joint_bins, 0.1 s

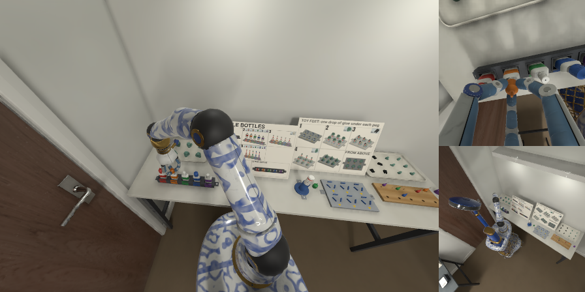R joints -23 37 15 90 -10 55 -169, 480 286 883, -2 1 -100, -87 -50 1, 17, tips 0 -16 146, 14 8 147, -15 8 146. Torso joints 483. Base. Camera 18 135 1508, 67 -14 -73, -20 -98 0

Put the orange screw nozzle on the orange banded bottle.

123 127 121 129 133 126 158 3 128 128 128 128 128 128 128 128 128 128 128 128 128
